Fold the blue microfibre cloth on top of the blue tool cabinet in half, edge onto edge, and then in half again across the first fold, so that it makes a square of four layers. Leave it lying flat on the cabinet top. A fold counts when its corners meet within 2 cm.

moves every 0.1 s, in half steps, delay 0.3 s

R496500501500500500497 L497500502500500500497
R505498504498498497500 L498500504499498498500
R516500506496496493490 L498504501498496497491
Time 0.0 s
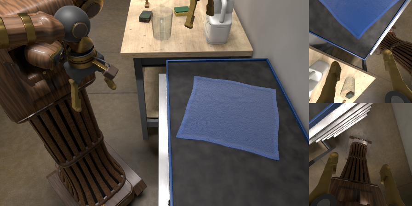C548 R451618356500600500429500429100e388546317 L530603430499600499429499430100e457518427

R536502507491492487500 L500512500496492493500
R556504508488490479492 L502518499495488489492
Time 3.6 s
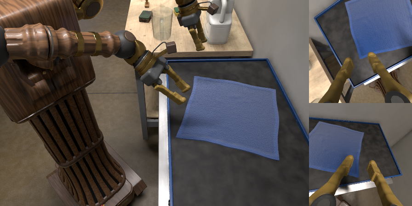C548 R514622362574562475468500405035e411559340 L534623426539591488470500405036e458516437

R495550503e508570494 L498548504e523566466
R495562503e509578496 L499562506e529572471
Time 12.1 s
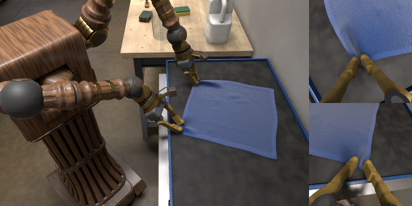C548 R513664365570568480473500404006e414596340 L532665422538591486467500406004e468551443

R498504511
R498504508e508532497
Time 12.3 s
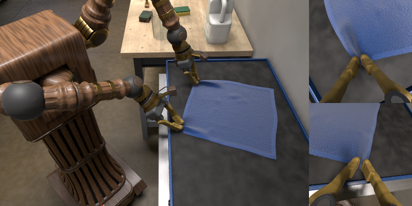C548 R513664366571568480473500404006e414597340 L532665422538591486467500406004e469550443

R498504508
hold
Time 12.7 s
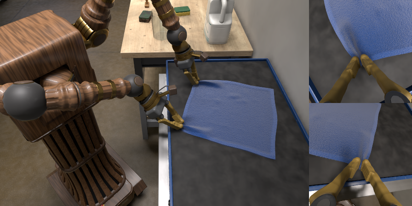C548 R513665367570568480473500404003e415598340 L532665422538591486467500406004e469551443

hold
hold
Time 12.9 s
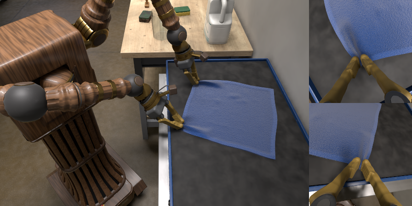C548 R514665367570568480473500404003e415599340 L532665422538591486467500406004e469551443

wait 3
Le520516472
hold
R495498503 L498496504
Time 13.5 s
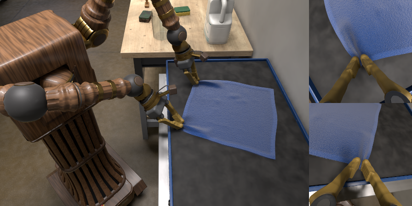C548 R514665367571568480473500404003e415599340 L532665422538591486467500406004e469551443

R494484502 L495484503
R490466499 L491468501502500503500
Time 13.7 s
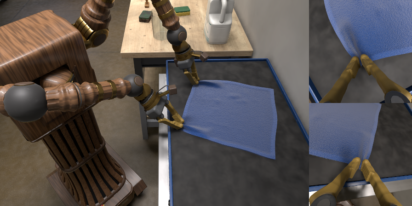C548 R514665367571568480473500404003e415599340 L532665422538591486467500406004e469550444

R487446492500498500500 L485448496503498505500e460494423
R484434487500494500500 L476434492503496508500e447492410
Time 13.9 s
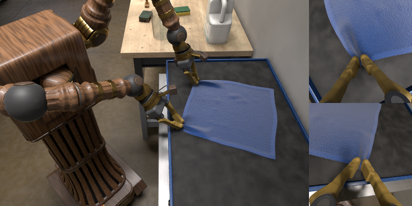C548 R514664367570568480473500404003e415598340 L532665422538591486467500406004e468550444

R484430480500490500500 L467430486503490508500e435494404
R483430475500486500500 L458430485503486508500
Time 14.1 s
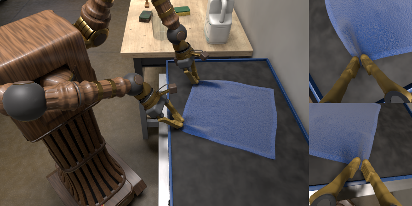C548 R513661367570568480473500404003e414595339 L532662422537592487467500406004e464548440

R483432471500482500500 L449432478504482509500
R478434467500480500500 L441434477503480512500
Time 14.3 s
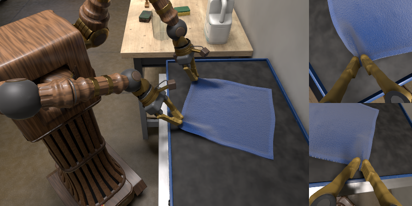C548 R512655365571568481475500403003e411592337 L530656421535593488468500405004e456546435

R474434462500478500500 L432436471503478515500
R466438460500478500500 L424440469503478515500e428522425
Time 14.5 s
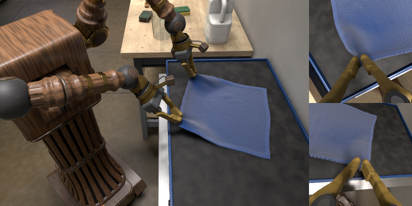C548 R511649363571568485479500402003e408588333 L526650419534594490473500404004e448545428

R456442462500478500500 L414444469503478519500e437514453
R443450466500482500500 L406452471501482523500e454504485
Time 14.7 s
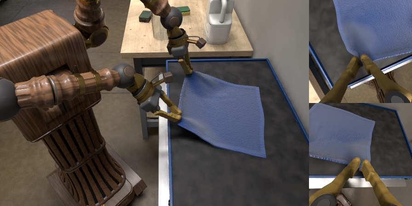C548 R509642359572568490487500401003e404585328 L519643416530595494481500402004e438545422

R433460472500484500500 L404460475501484526500e470498506
R435470479498488501500 L412470480502488525500e486496512
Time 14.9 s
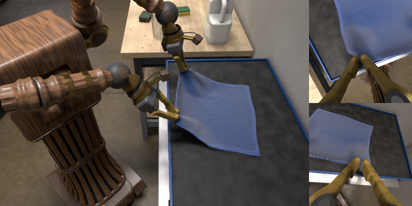C548 R507638356573568494492500400003e399583323 L514639414527596496486500401004e429546418

R447480485498492501500 L431480486502492521500e501500502
R466488492 L456488491500494514500
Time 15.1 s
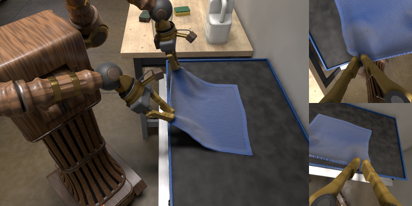C548 R502634352573568498498500400003e393581318 L506635411520598498491500400004e423545420

R482496498501498502500 L479490497
hold
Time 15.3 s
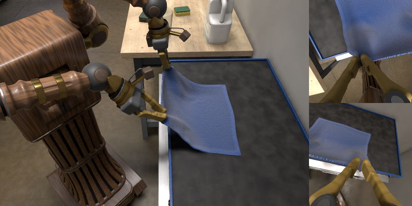C548 R496631350573568501501500400003e388580314 L498633409513599500495501400004e420544422

hold
hold
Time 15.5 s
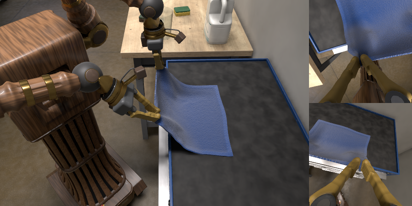C548 R493630349573568502502500400003e386579313 L494633408507600501497502400004e420545421

hold
hold
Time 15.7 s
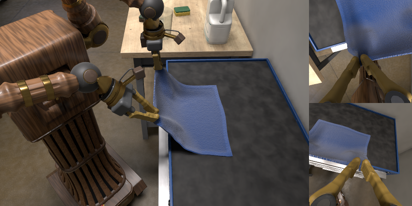C548 R493630349573568502503500400003e386579313 L494633408506600501497501400004e420544421

hold
L500482500
L500478500
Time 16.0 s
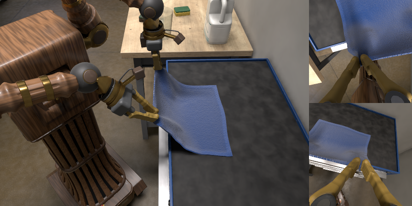C548 R493630349573568502503500400003e386579313 L494633408506600501497501400004e420544422

L501474497
hold
L500478500
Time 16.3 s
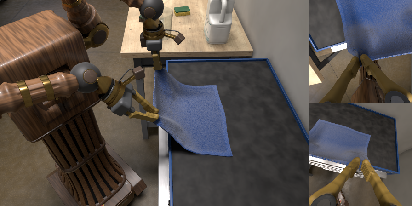C548 R493630349573568502503500400003e386579313 L494633408506600501497501400004e420544421

hold
hold
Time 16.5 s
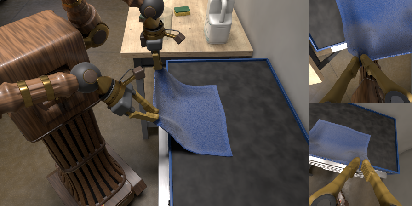C548 R493630349573568502503500400003e386579313 L494632408506600501497502400004e419545421

hold
R509502506498498497500 L510484501496500491500
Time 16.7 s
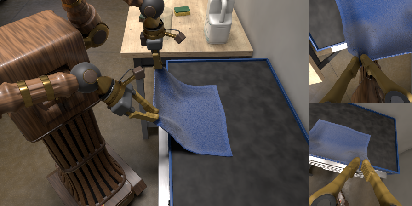C548 R493630349573568502503500400003e386579313 L494632408506600502497502400004e419545421

R523504509498498494500 L526486502494500484500
R547512512501500490500 L551492504492500474500e540500495
R568520512500500486500 L571502505492500467500e554498498
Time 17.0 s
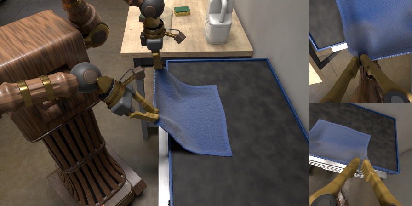C548 R493630349573568502503500400003e386580313 L494632408506600502497502400004e420545421

R584534511501500483500 L587520504494500463500
R592548508499500481500e573586526 L595538501497500463500
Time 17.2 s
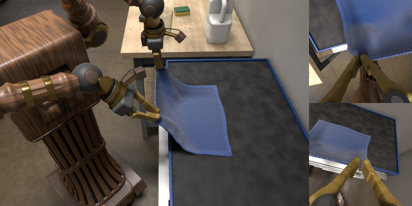C548 R497631350575566502503500400003e389581314 L498632408513599500497500400004e420544422

R590560505499500481500 L595560501500500468500
R583572502501500483500 L592570501501500473500
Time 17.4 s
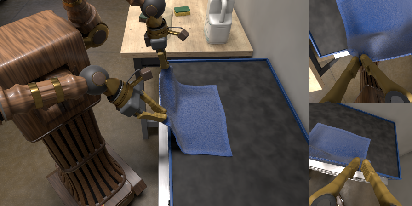C548 R503633351577564502503500400003e394584317 L504632408521598498497499400004e423543424

R572572503500500486500 L584574504501500480500
R561570505501500487500 L575572505501500487500
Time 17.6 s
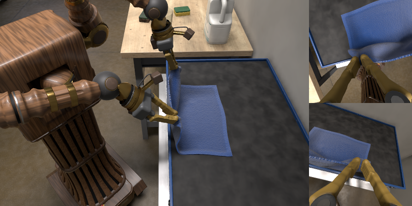C548 R511637351580560502503500400003e400591319 L513636408531595497496498400004e430544422

R555556504 L570558504
R552540502501500494500e545574549 L564540503
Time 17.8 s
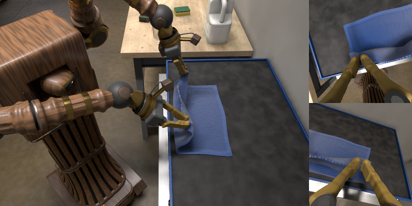C548 R519643351583556503503500400003e405598322 L521642408539592497496498400004e438545421

R538520503e536556546 L548522504
R521508506499500498500 L529510504
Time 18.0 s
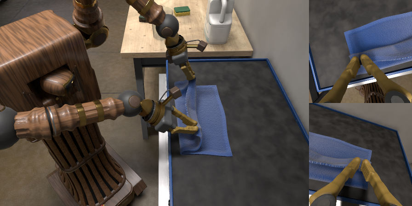C548 R525649351585553503503500400003e408604325 L528648408542591497496499400004e447548420

R503502505 L512504504
R493502504499500498500 L502500503
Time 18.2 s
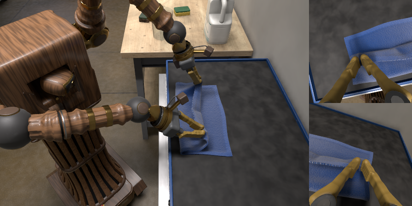C548 R532653351586552503503500400003e411608329 L535652407542591497496499400004e453550419

hold
hold
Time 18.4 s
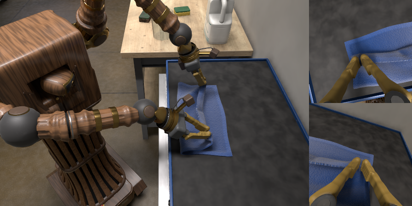C548 R533653351586551503504500400003e413608331 L536652407542591497496499400004e454550419

hold
hold
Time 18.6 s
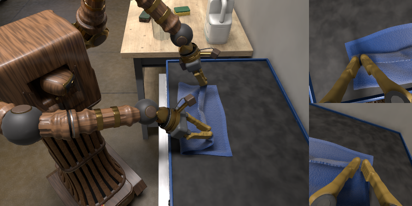C548 R534653351586551503503500400003e413609331 L537652407542591497496499400004e454551419

hold
L498500504
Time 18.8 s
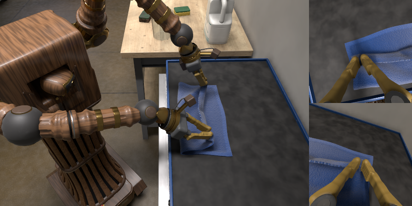C548 R534653351586551503504500400003e413609331 L537652407542591497496499400004e454551419

L498504504
L496508505
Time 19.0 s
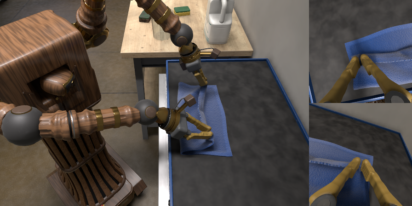C548 R534653351586551503504500400003e413609331 L537652407542591497496499400004e454551419

L496508505
hold
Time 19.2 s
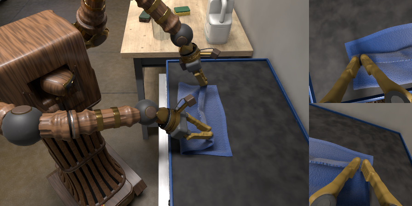C548 R534653351586551503503500400003e413609331 L537653407542591497496499400004e455551419

hold
hold
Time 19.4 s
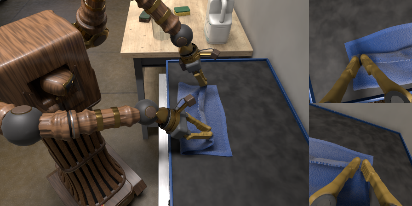C548 R534653351586551503503500400003e413609331 L537653408542591497496499400004e455551419

R497500507 L503500505
R507500507 L509502506501498502500
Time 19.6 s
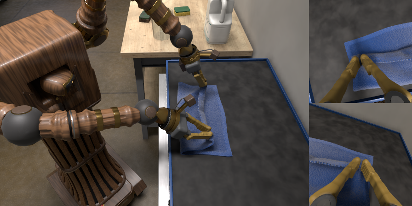C548 R534653351586551503503500400003e413609331 L537654408542591497496499400004e455551419

R510506508 L512508507
R504512507 L509514506501498502500
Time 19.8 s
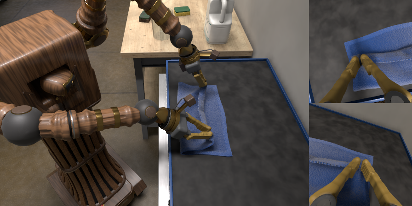C548 R534653350586551503503500400003e413609331 L536654408542591497496499400004e456551419

R494514506 L503516505
R489512505500502500540 L501514504500500500540
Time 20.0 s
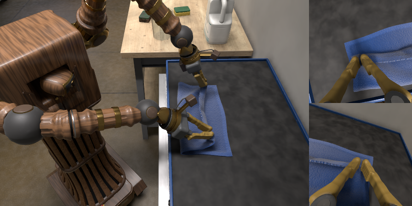C548 R536653351586551503504500400003e414610334 L538654408542591498496499400004e457552419

R486508507500502500540 L499508503500500500540
R486504507500500500539 L499502503500500500538
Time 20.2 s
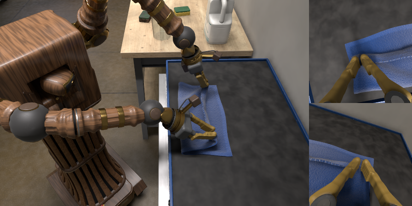C548 R538655351586551503504500400003e415611335 L539656408541591498497500400004e458553419

hold
hold
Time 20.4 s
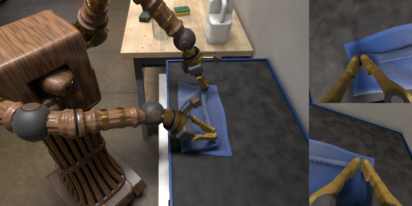C548 R538656351586551503503500400011e415612336 L539657408541591498497500400013e459553419

hold
hold
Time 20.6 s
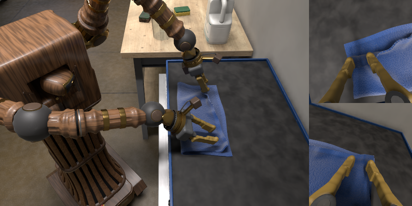C548 R538656351586551503503500400044e415612336 L539658408541591498497500400045e459553419

hold
hold
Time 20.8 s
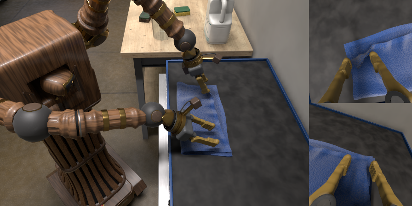C548 R538656351586551503503500400045e415612336 L539658408541591498497500400045e459553418

R480484506 L498484504
R473464506 L497470502500500500497
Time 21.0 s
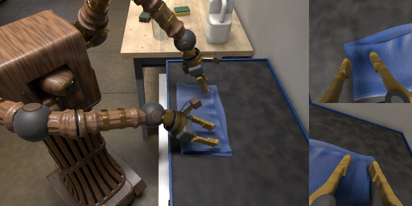C548 R538656351586551503503500400045e415612336 L539658408541591498497500400045e459553419

R455438504500502500500 L494454492501500504500
R436422497 L493452478501500512496
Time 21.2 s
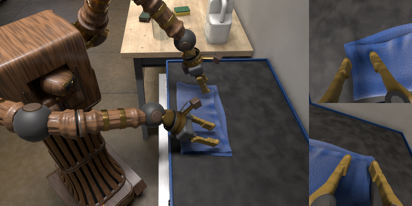C548 R538656351586551503503500400045e415612335 L539658408541591498497500400045e459553419

R418418490501504504500 L491460458502498521500
R408422482501506509500 L490474442501498526500
